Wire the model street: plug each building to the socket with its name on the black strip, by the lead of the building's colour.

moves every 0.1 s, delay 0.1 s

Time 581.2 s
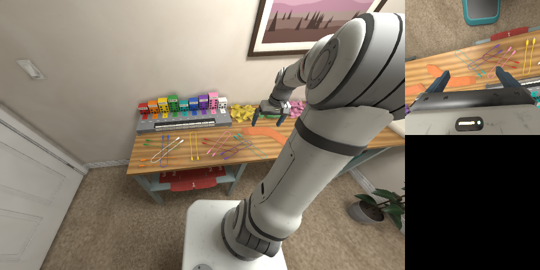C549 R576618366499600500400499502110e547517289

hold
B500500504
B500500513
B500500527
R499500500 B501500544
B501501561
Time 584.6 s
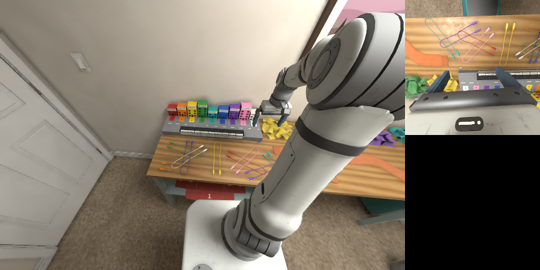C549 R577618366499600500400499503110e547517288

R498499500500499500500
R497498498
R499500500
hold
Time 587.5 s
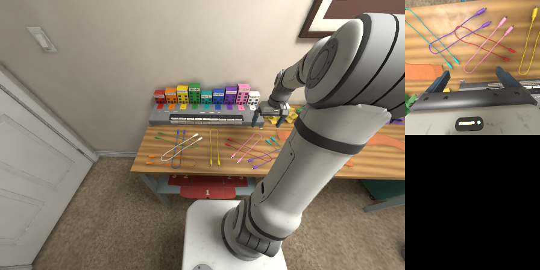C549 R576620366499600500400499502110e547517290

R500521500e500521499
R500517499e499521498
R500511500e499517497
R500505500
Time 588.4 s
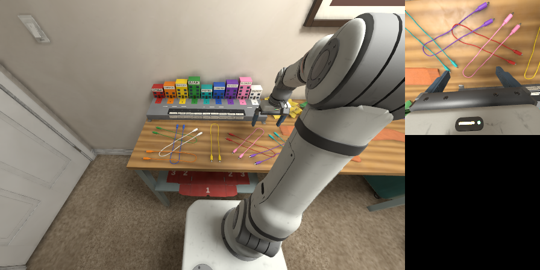C549 R576618366499600500400499502110e547517289

R478498492498500500460
R462499486491500500460
R450502483483500501460
R442505481474500501460
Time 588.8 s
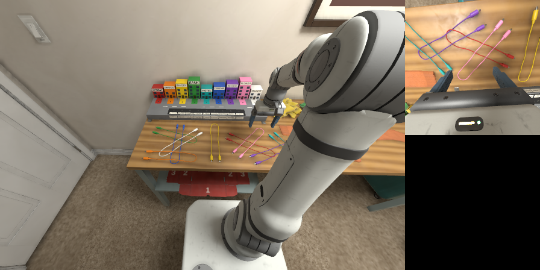C549 R562618361499599488400499502082e543517288

R439505479468501501460
R437505478465501501460
R437505477465501501466
R437507477465500501500
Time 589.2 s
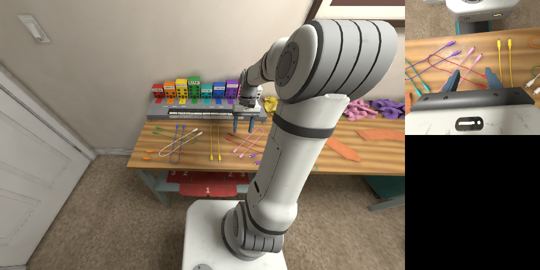C549 R539620353498586450400500503051e537523305

R438509477466501501500
R445513479473501501500
R455516481483501501500
R473519485491501501500
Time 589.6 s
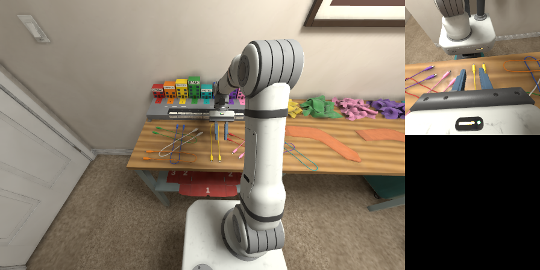C549 R516624344498558419400501503030e527532321

R488520490
R498513496
R499505499500500501500
hold
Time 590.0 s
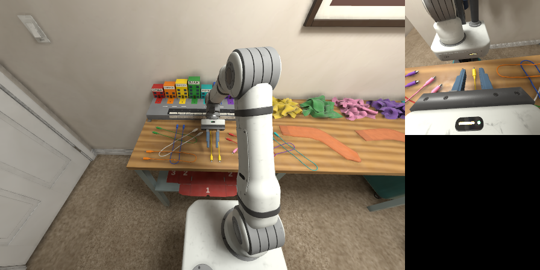C549 R511630341497554416400500504030e526534324

R500500500
R500500499
R499505497
R499510494
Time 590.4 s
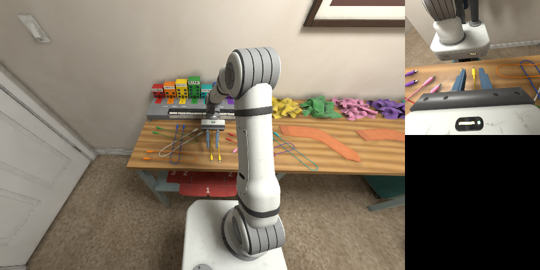C549 R511630341497554416400500504030e525534324

R498515491501500500500
R498517490
R499518489
R500517491
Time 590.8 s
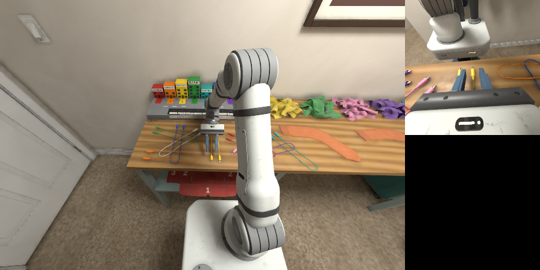C549 R510637337497555416400500504030e524536325

R500513492
R500509495
hold
hold
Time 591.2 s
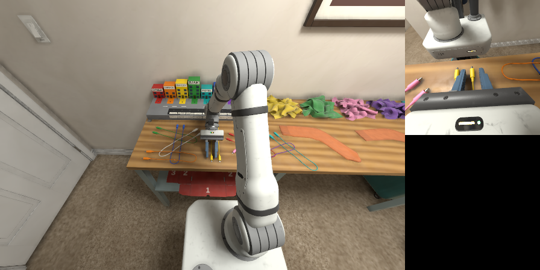C549 R510642334497555416400500504030e524537327

R500500500
R500500500500500500470
hold
R500500500
hold
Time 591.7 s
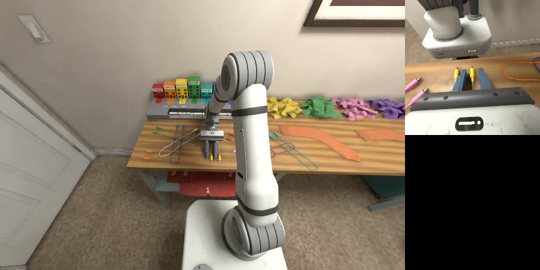C549 R510642334497555416400500504019e524537327

hold
hold
hold
hold
R500490500503500501500
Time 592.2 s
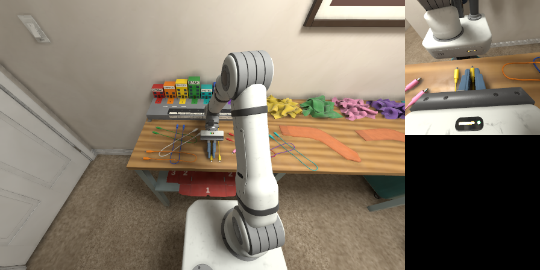C549 R510642334497555416400500504010e524537327

R500480502507500501500
R502471512513500499500
R502469525517502496500
R503473535521503489500
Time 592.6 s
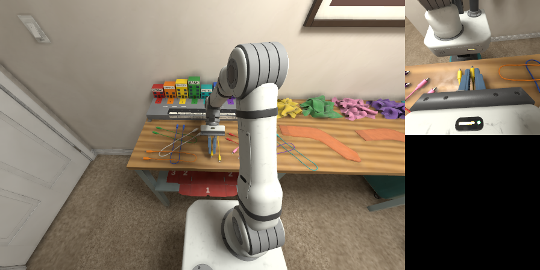C549 R510632340497568427400501505010e526529316

R504479538523505482500
R503484540524507479500
R503486539524508479500
R503488539525510480500
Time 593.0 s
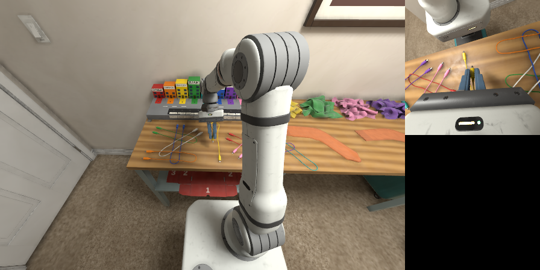C549 R512624356514587452405525518010e525524307

R502488539525512482500
R503489540526513484500
R504489542526514485500
R504489542527514487500
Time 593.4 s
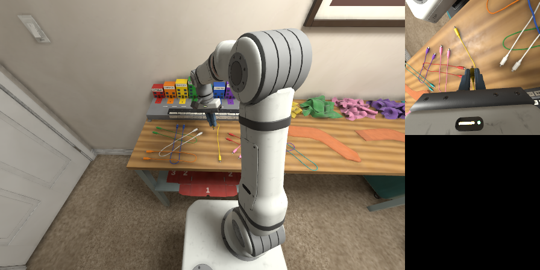C549 R513620373530594481419535546010e523523305

R503489543527515489500
R504490544528516491500
R504491546529516493500
R504492549529515495500
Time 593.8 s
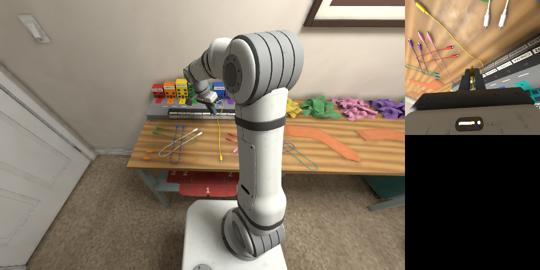C549 R515615393543589513439518577010e521524306

R504493550527514497500
R504502546520511499500
R504511538512508500500
R503518524504504499500
